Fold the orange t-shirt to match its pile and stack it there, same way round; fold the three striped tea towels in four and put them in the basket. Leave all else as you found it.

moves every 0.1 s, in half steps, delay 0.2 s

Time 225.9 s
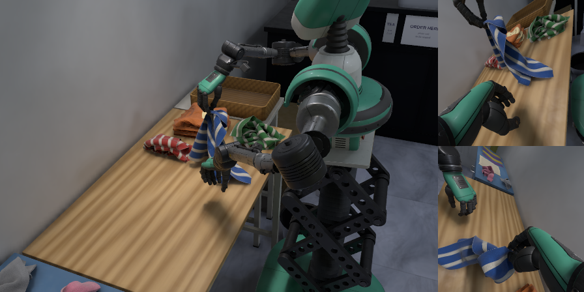C533 R491684593501600500415501448000t513550620i520560626m502554625r488550622l472551609e563662667 L498720531500600500541500409030t515476624i521430626m504431626r487430622l472428609e542635442

R474484499500506500500
R482488500
R487490499
R493494499
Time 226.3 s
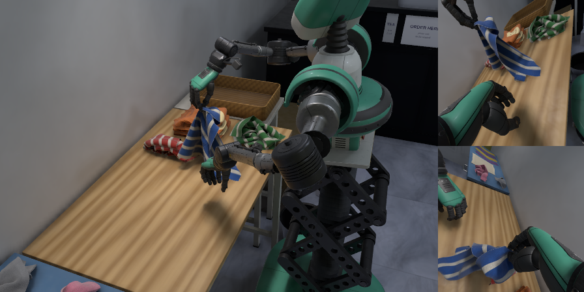C533 R485680593500600500413500451000t513550620i520560626m502554625r488550622l472551609e559660665 L498720531500600500541500409030t515476624i521430626m504431626r487430622l472428609e542635442

hold
hold
hold
hold
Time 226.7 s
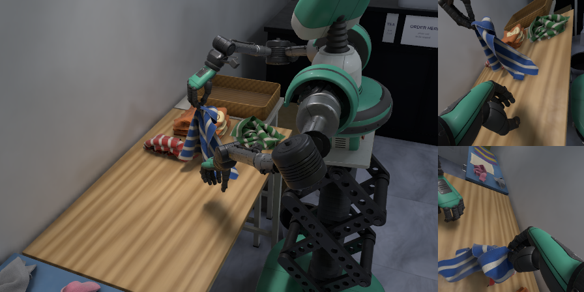C533 R484680593500600500413500451000t513550620i520560626m502554625r488550622l472551609e559660664 L498720531500600500541500409030t515476624i521430626m504431626r487430622l472428609e542635442

hold
hold
hold
hold
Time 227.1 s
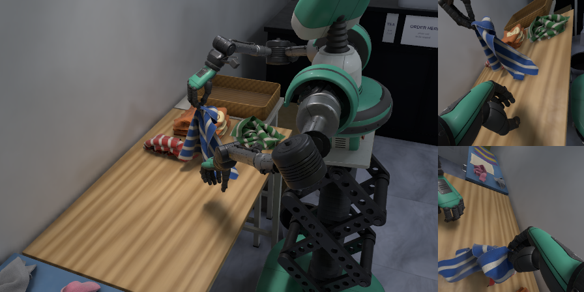C533 R484680593500600500413500451000t513550620i520560626m502554625r488550622l472551609e559660664 L498720531500600500541500409030t515476624i521430626m504431626r487430622l472428609e542635442

hold
hold
hold
hold
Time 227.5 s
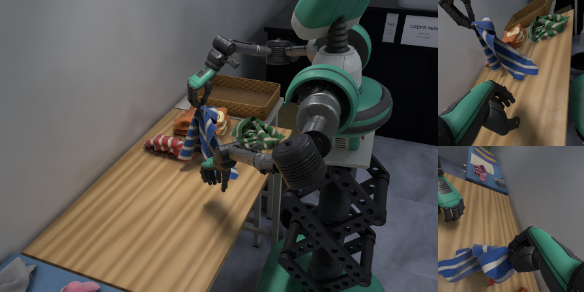C533 R484680593500600500413500451000t513550620i520560626m502554625r488550622l472551609e559660664 L498720531500600500541500409030t515476624i521430626m504431626r487430622l472428609e542635442

hold
hold
hold
Lt500502501i499497501m500502499
Lt500511502i498487502m501513490r501508496l501502500
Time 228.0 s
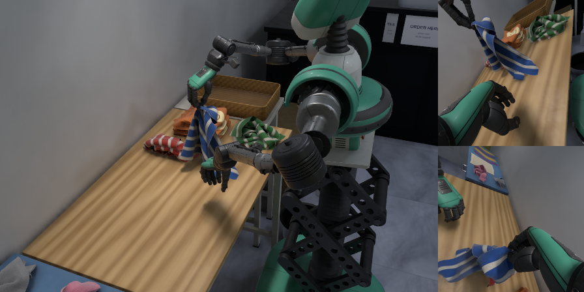C533 R484680593500600500413500451000t513550620i520560626m502554625r488550622l472551609e559660664 L498720531500600500541500409030t515476624i521430626m504431626r487430622l472428609e542635442

Lt500524501i496475501m501523474r501521482l504517493
Lt500530499i495470498m502521461r502529462l507529477
Lt501527497i496477496m501513464r502522454l506529460
Lm501504474r501508467l504516461
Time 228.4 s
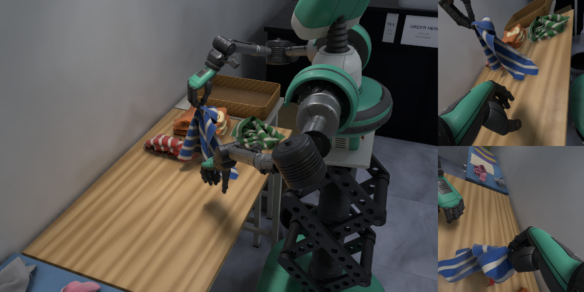C533 R484680593500600500413500451000t513550620i520560626m502554625r488550622l472551609e559660664 L498720531500600500541500409045t514491626i518412628m505449608r488446611l474439606e542635442

Lm501502490r501501484l501504473
Lm500500494
Lr500500498
Lr500500498
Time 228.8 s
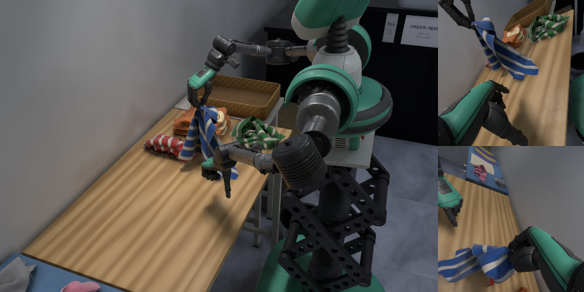C533 R484680593500600500413500451000t513550620i520560626m502554625r488550622l472551609e559660664 L498720531500600500541500409071t515512623i515395624m506457577r490461571l479462562e542635442

L502500507t500490501i500510501r500499496
L505502518500496500500t500484501i500515501
L510506533501492499500t500484501i500515501
L515510549501488499500t500487500i500513500
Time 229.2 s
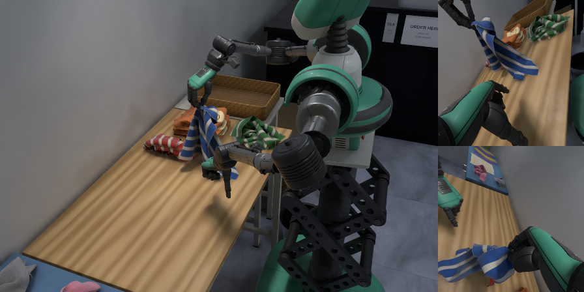C533 R484680593500600500413500451000t513550620i520560626m502554625r488550622l472551609e559660664 L498720532500600500541500409064t515507624i515401625m506456574r490460567l479461560e541636442

L517510559500486500500t500487500i500513500
L518510561499484501500t500486500i500512500
L518510561500484500500t500487500i500512500
L518510561501486501500t500490500i500512500e451546539
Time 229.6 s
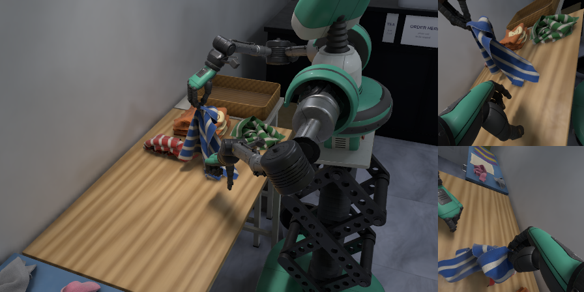C533 R484680593500600500413500451000t513550620i520560626m502554625r488550622l472551609e559660664 L502723545500600500551500414034t515487624i515421625m506456574r490460566l479461560e533644446

L516510560501486501500t500491500i500505500
L516510560500486500500i500505500
L517512559500486500500t500498500
L517516559500486500500t500501500i500501500
